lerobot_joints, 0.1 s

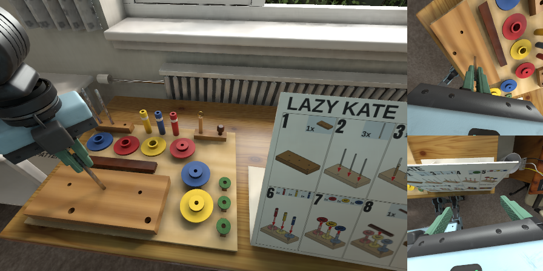R joints 49 115 28 110 -49 115 -147, 320 -418 342, 0 0 -100, 0 -100 0, 110. L joints 142 51 -88 122 105 -97 112, 438 214 142, 1 0 -100, 65 -76 0, 7. Torso joints 249. Base. Head -3 46. Camera 241 -4 409, 69 -3 -72, -5 -100 0
{"right_j1.pos": 49.4, "right_j2.pos": 115.3, "right_j3.pos": 27.6, "right_j4.pos": 110.1, "right_j5.pos": -48.5, "right_j6.pos": 115.1, "right_j7.pos": -146.7, "right_grip.pos": 100, "left_j1.pos": 141.8, "left_j2.pos": 51.3, "left_j3.pos": -88.0, "left_j4.pos": 122.0, "left_j5.pos": 105.2, "left_j6.pos": -96.6, "left_j7.pos": 112.3, "left_grip.pos": 7, "t1.pos": 248.8, "forward.pos": 0.0, "left.pos": 0.0, "turn_left.pos": 0.0, "pan.pos": -2.8, "tilt.pos": 46.3}

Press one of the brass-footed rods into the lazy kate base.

{"right_j1.pos": 49.5, "right_j2.pos": 115.2, "right_j3.pos": 27.5, "right_j4.pos": 110.2, "right_j5.pos": -48.6, "right_j6.pos": 115.2, "right_j7.pos": -146.7, "right_grip.pos": 100, "left_j1.pos": 141.9, "left_j2.pos": 51.1, "left_j3.pos": -87.8, "left_j4.pos": 121.8, "left_j5.pos": 105.4, "left_j6.pos": -96.8, "left_j7.pos": 112.4, "left_grip.pos": 22, "t1.pos": 248.9, "forward.pos": 0.0, "left.pos": 0.1, "turn_left.pos": 0.0, "pan.pos": -2.8, "tilt.pos": 46.2}
